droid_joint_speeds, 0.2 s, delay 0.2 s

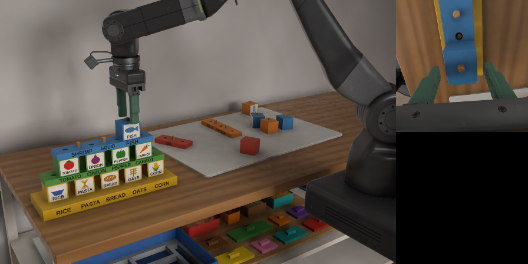R joints -51 47 60 0 73 -38, 494 440 201, 0 0 -100, 100 0 0, 60. Torso joints 531. Base. Camera -518 902 541, 79 -52 -33, -55 -83 1

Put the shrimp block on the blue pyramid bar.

[0.37, -0.27, 0.51, -0.01, -0.26, 0.22, 0.45, 0.000, 0.000, 0.000, 0.00]
